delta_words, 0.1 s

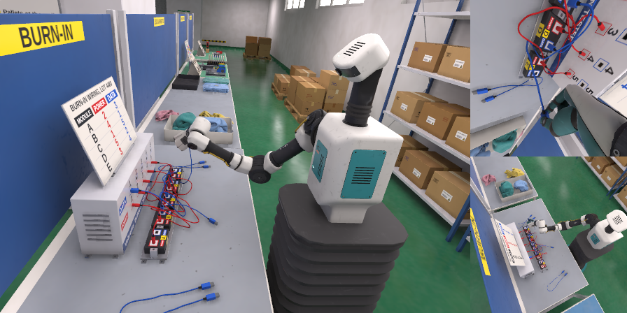R -193 564 1262, -9 31 95, -72 64 -28, 0, tips 17 37 124, 16 57 126, 6 45 63, -10 43 56, -22 42 51. Base. Camera 1619, 3 44 90, 100 -8 0

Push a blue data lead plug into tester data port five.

R left 29 up 13 near 13 tipaway 9 ccw 12 tipright 9t504530485i507467483m500500500r500500500l500500500 B500500500
